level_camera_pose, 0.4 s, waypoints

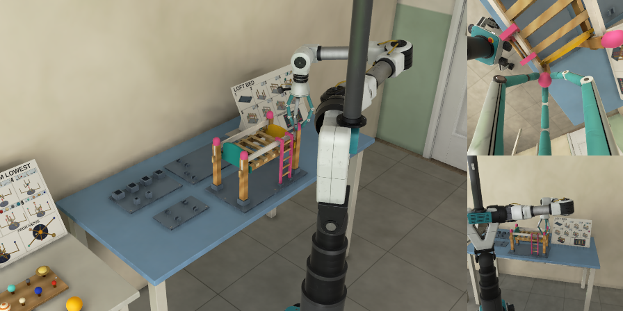R 264 1066 1988, 0 100 0, 31 0 95, 26, tips 0 -20 199, 17 10 199, -17 10 199. Base. Camera 1296, 0 52 85, 100 0 0
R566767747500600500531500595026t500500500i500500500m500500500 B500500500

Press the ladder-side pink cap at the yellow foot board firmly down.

R566766747500600500531500595011t500506498i492495497m508495497
